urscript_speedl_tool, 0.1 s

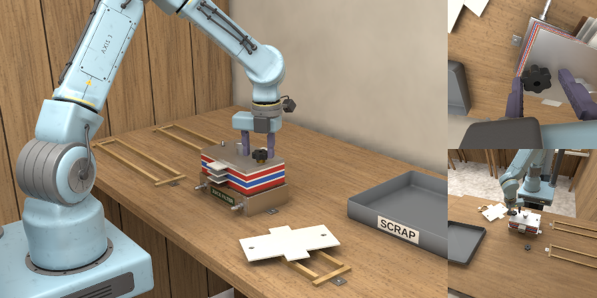R 76 496 1301, 1 100 0, -91 1 42, 47. Base. Camera 634, -2 35 94, 100 5 0

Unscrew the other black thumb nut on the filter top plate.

speedl(in_tool([-0.006, 0.004, 0.000, 0.00, 0.00, 0.07]), a=5)
rq_move(230)
set_base([0.000, 0.000, 0.00])
